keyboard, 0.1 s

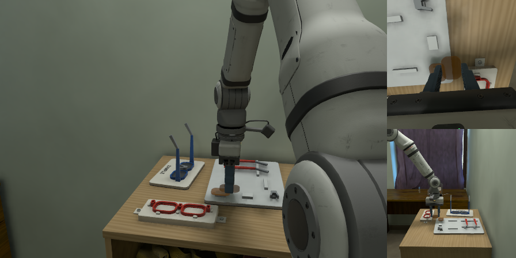R 88 349 727, 1 100 1, -17 1 -99, 36. Base. Camera 1310, 0 27 96, 100 0 0

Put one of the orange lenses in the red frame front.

> a23 s13 x5
